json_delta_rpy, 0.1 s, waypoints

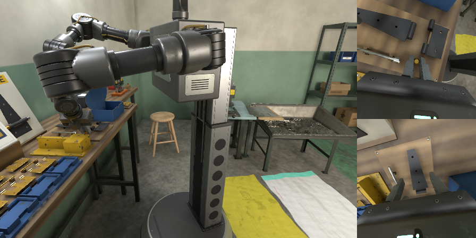R 542 -209 84, 0 0 -100, -42 -91 0, 66. L 465 -95 33, -18 -51 -84, -94 33 0, 15. Base. Camera 371 782 396, -35 -86 -37, -93 37 0

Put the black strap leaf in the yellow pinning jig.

{"right": {"position": {"x": -0.6, "y": 0.3, "z": -0.4}}, "left": {"position": {"x": 3.2, "y": 8.3, "z": 22.6}, "rotation": {"roll": -0.2, "pitch": 0.0, "yaw": -0.6}, "grip": 0.00}, "base": {"forward": -0.1, "left": 0.0, "turn_left": 0.0}}
